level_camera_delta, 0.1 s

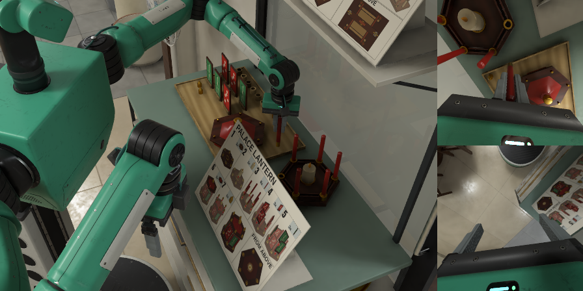R -110 756 562, 0 100 0, 31 0 95, 110. L 173 1065 1167, 0 100 0, -98 0 18, 13. Base. Camera 2064, -1 70 72, 100 2 0

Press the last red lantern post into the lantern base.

R500500500500500500500 L504498448500500500487 B500500500
